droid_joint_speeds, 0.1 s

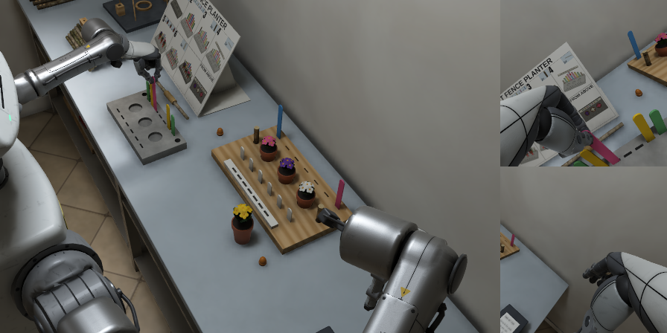R joints -1 101 23 105 -85 73 -160, 496 -458 515, 0 0 -100, 100 0 0, 104, tips 9 -10 133, 25 112 135, 7 113 135, -11 113 131. L joints 15 53 -4 85 57 -54 -6, 651 584 158, 12 -1 -99, -99 12 -12, 0, tips 18 -47 133, 18 -59 135, 7 -48 68, -11 -46 60. Torso joints 891. Base. Camera -15 -723 1327, 43 53 -73, 79 -61 2

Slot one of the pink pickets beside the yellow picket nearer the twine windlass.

[0.00, 0.00, -0.01, 0.00, 0.00, -0.01, 0.00, 0.00, 0.000, 0.000, 0.000, 0.000, 0.000, 0.000, 0.000, 0.000, 0.000, 0.000, 0.000, 0.000, -0.13, -0.06, 0.08, 0.05, 0.01, 0.19, -0.07, 1.00, 0.000, 0.000, 0.000, 0.000, 0.000, 0.000, 0.000, 0.000, 0.000, 0.000, 0.000, 0.000, 0.001, 0.000, 0.000, 0.00]
